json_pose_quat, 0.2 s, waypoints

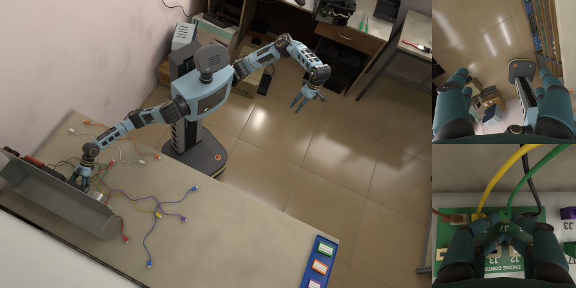R 5 -807 81, 41 -76 -51, 88 47 2, 10, tips 19 -12 128, 19 15 130, -19 5 130, -19 -4 130. L 453 301 460, 0 0 -100, 0 -100 0, 112, tips 19 66 131, 19 -66 131, -19 -66 131, -19 66 131. Base. Camera 812 -699 1730, -31 35 -89, 63 77 8
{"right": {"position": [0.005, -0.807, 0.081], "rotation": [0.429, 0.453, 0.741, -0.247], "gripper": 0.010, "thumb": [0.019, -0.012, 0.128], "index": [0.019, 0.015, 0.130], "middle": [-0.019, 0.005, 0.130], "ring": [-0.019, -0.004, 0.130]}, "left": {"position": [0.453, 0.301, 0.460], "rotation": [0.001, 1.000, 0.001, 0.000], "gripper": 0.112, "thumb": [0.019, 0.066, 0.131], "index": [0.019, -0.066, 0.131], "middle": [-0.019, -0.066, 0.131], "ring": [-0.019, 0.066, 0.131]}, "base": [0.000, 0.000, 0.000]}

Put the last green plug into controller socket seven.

{"right": {"position": [0.010, -0.817, 0.079], "rotation": [0.437, 0.447, 0.739, -0.251], "gripper": 0.000, "thumb": [0.019, 0.021, 0.104], "index": [0.019, -0.035, 0.082], "middle": [-0.019, -0.040, 0.080], "ring": [-0.019, 0.041, 0.078]}, "left": {"position": [0.454, 0.300, 0.460], "rotation": [0.000, 1.000, 0.001, -0.001]}}
